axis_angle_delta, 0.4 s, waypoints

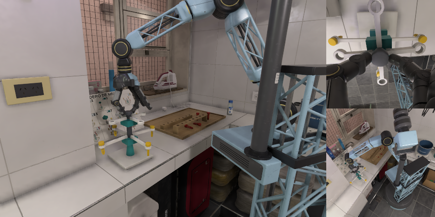R 358 581 253, 2 -4 -100, 33 -94 5, 30, tips 0 -29 175, 30 109 170, 0 25 177, -30 103 173. Base. Camera -502 727 503, 90 -34 -27, -35 -94 1

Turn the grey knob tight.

position: 0.0 0.0 0.1; rotation: -0.02 0.01 -1.00 10.5; gripper: 3.0; thumb: 0.0 -0.1 0.0; index: 0.0 0.0 0.0; middle: 0.0 0.1 0.0; ring: 0.0 0.0 0.0
base: 0.0 0.0 0.0
